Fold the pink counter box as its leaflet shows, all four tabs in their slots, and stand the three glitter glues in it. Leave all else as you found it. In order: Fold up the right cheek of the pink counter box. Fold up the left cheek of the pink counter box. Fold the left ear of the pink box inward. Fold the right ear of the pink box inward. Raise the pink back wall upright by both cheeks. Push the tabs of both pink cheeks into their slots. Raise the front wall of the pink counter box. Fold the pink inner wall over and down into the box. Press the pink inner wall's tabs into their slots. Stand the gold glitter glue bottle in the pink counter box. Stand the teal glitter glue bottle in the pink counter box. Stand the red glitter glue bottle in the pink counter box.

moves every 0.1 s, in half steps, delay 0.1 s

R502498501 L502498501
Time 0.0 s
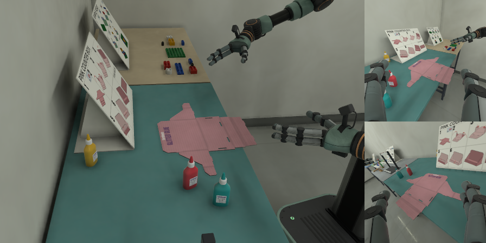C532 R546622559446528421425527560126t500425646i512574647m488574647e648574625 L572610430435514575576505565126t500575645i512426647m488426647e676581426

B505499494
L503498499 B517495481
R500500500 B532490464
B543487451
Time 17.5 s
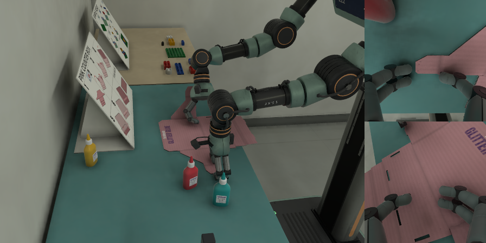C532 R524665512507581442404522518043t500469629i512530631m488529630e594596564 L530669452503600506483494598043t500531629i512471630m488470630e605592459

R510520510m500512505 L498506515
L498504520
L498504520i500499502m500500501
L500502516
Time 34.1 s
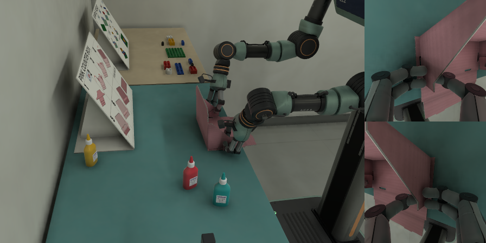C532 R534664529486587453475542587003t500485630i512504627m488505629e620608571 L541665481473588540495457590003t500516630i512495627m488495628e634608468

L506526501
hold
R505522496 L506522501
R504506498 L502508501
R503490499500502496500 L497494501502502497500
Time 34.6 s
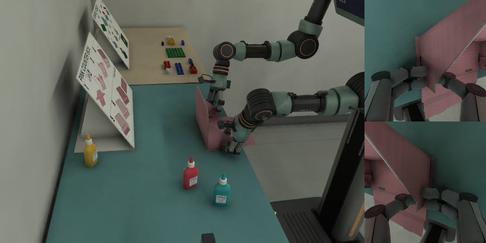C532 R534664529487587453475543587003t500484631i512503626m488505629e620609571 L541665481473588540495457590003t500516630i512495627m488495627e634608468

R502490501500504496500 L499494495
R502496504i500489494m500485490 L502500489
R506504506 L508506491
R507508504 L509512496
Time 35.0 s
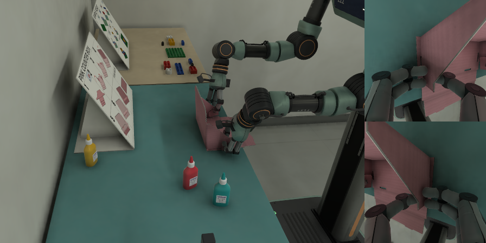C532 R534663530488588454477542588003t500485632i512503628m488506630e620609571 L540664480475588540496457590003t500516631i512496628m488495628e634608467

R506508501498500499500 L507514500
R507510500 L509514501501500498500
R506510497 L508514502
R506510494 L507516504
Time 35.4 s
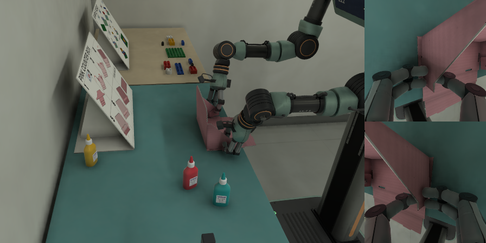C532 R535663530487588454476542587003t500485632i512503627m488505630e620609571 L540665480474588540497458591003t500516631i512496628m488495628e634608467

R506510494 L506516506
R505512491 L508516507
R506512490 L508516507
L506518506
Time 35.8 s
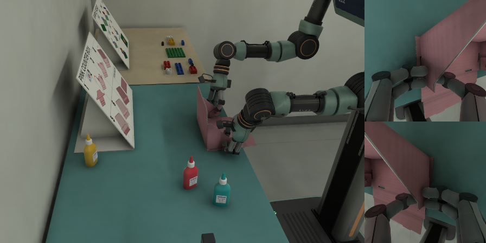C532 R535664530487588454476542588003t500485631i512503627m488505630e620609570 L540665480474588540496458591003t500516630i512495627m488495628e634608468

R504516493 L507522504
R505522496 L508526502
R505528496 L508532502
R505532496 L508536502
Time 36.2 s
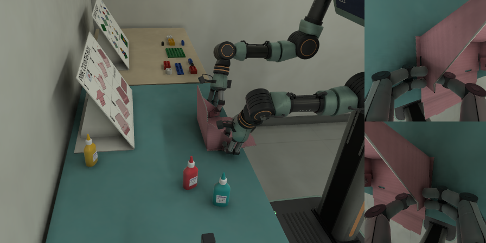C532 R535664530487588454476542587003t500485631i512503626m488505629e620608571 L540665480473588540496457590003t500516630i512496626m488495627e634608467

L508536502
R505530496t500521486i500490498m500486494
hold
hold
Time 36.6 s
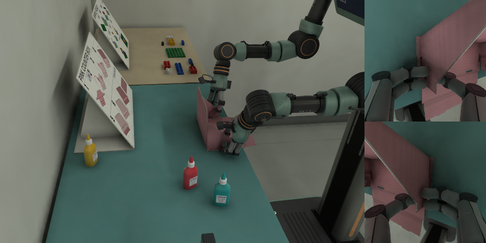C532 R535664530486587453476543587002t500484631i512502625m488504628e620608571 L540665480473587540497457590002t500516630i512497625m488496626e633608467

R504508498500504496500 L502512501501502494500
R503490499500506496500 L497496501501504494500
R502492501 L497496494501504498500
R502498501498504499500t500522484i500490495m500485491 L501500491
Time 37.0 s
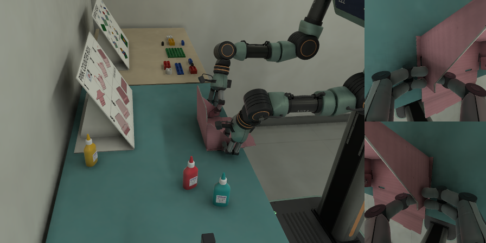C532 R535663530487588454478542588003t500484632i512503627m488505630e621609570 L539665480476588541498457590003t500516631i512496627m488495628e632608467

R506502501 L509506492
R508506502 L509510496
R506510501 L508514498
R506512501 L507516500
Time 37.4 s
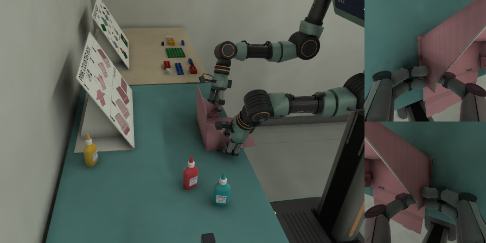C532 R535664530486588454479543588003t500484632i512502627m488505630e622609571 L540665479475588541499457590003t500516631i512497627m488495628e633607466

R505512499 L508516502
R507512495 L507516504
R507512492 L508516507
R507512492 L508516507
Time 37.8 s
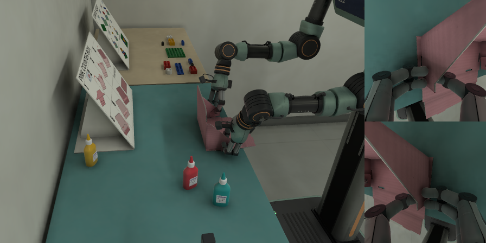C532 R535664530486588454479542588003t500484632i512503627m488505629e622609570 L540665480475588541499458591002t500516631i512496626m488496627e633607466

R508512491 L508518507
R506514490 L508518507502500497500
R507518492 L507522504
R506524494 L508528502
